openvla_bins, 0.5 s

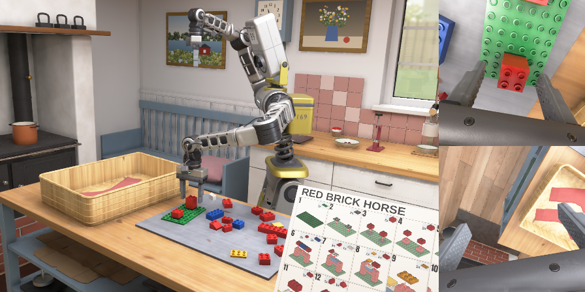R -107 -373 1817, -3 97 24, 5 24 -97, 110. L -104 194 1511, -3 97 24, -89 -14 44, 64. Base. Camera 618, 3 -97 -24

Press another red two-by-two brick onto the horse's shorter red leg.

128 128 128 128 128 128 255 178 98 118 127 152 133 149 128 128 128
